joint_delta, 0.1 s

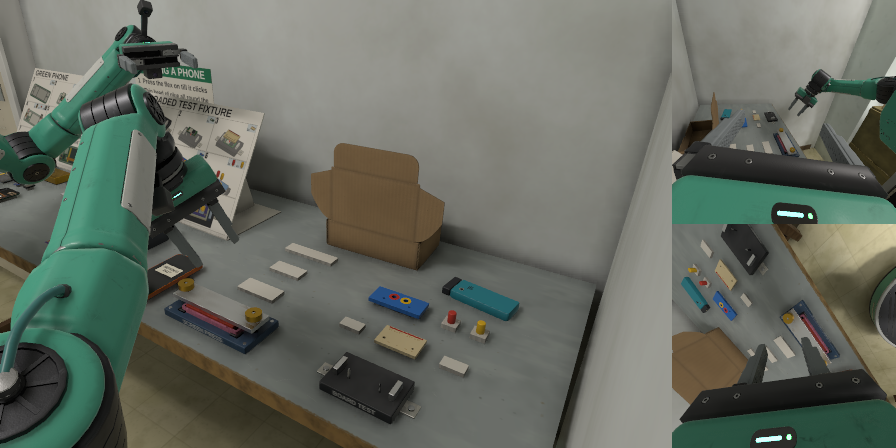R joints 62 57 -58 131 -119 96 161, 516 -253 188, 42 -1 -91, -90 11 -42, 50. L joints 46 32 -12 95 118 -80 134, 605 173 380, -1 -100 -8, -100 1 -2, 110. Torso joints 620. Camera 317 -842 517, 52 73 -44, 82 -57 1

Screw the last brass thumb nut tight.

R504512510537479501518500 L500500500499500500500500
